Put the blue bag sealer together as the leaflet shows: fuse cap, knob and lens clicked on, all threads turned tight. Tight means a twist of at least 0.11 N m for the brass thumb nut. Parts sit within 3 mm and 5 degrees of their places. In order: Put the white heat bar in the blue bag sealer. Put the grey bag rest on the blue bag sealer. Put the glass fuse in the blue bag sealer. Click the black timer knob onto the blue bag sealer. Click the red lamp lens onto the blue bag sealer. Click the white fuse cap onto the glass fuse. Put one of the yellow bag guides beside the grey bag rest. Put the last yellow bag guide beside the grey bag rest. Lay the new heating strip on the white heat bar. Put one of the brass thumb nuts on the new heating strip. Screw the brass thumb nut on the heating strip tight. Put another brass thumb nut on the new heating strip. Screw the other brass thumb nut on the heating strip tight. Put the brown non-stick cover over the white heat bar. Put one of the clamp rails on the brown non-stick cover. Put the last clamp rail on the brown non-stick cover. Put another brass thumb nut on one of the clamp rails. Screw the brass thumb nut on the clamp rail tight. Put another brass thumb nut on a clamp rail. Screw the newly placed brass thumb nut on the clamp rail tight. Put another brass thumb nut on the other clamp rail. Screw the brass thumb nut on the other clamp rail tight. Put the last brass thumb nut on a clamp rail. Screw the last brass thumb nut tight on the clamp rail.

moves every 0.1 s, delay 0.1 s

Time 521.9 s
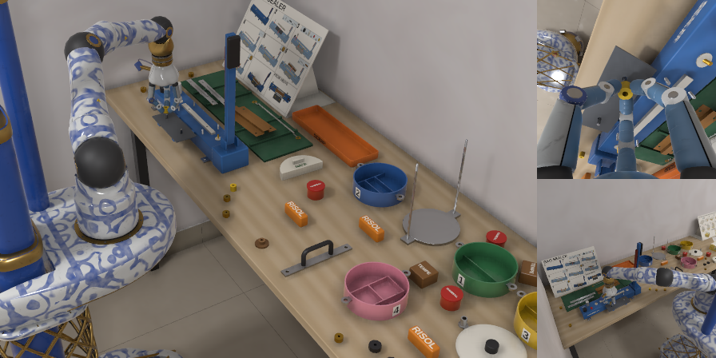C536 R420794750499600501586501551012t500484646i512506646m488506646e386713678

R500506499
R500507499
R500507500
R500507500
R500504500
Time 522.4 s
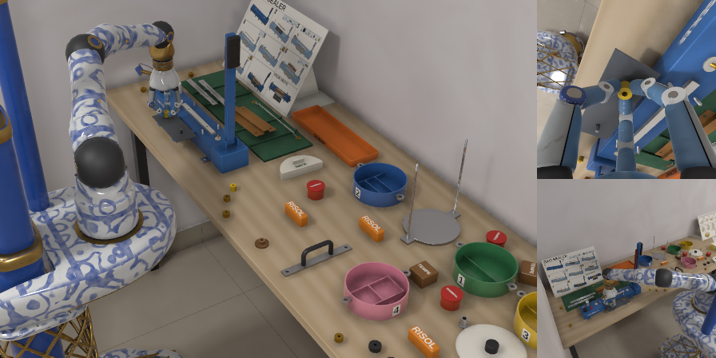C536 R420798750498600500586501551012t500484646i511506646m488506646e386715679

hold
hold
R500499500500499500500t500505498i496496498m504497498
Rt500499500i499500500m501500500
Ri501500500m499500500
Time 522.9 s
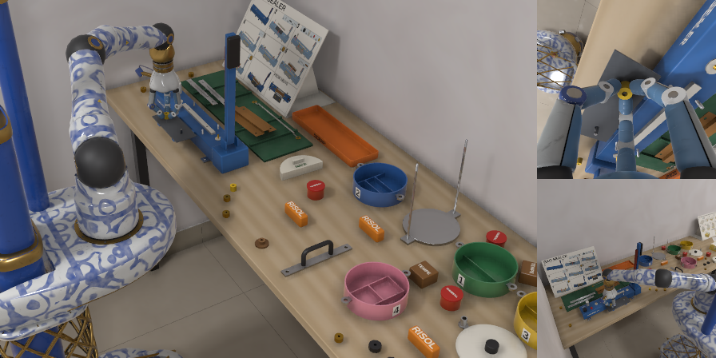C536 R420798750498600500585501552013t500483647i512506647m488506647e386715679

R500498500t500499500i501501500m499501500
R500490500t500498499i502501499m498501499
R500481499500501500500t500497500i503501500m498501500
R501467495t500495500i506503500m495503500e497485493
R502459488t500497500m495503500e494477488
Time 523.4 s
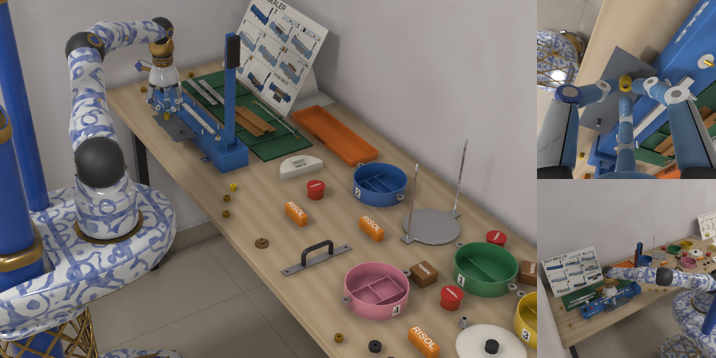C536 R421790749498600500586501551021t500479647i515508646m485508646e386711677

R503466472t500499500m496503500e488469481
R506479457i502502500e483465475
R507489449e483467473
R507496447e486470473
R507500446e489473473
